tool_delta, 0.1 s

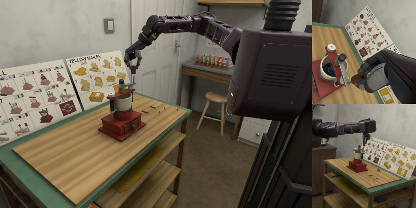R -94 216 833, 2 100 -2, -100 2 6, 14, tips 13 23 104, 20 49 106, 5 50 105, -9 36 47, -18 36 43. Base. Camera 523, 2 43 90, 100 -5 0

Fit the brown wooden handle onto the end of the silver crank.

R501499509500500500486t501513497i500493498m500493497r500499500l500500500 B500500500
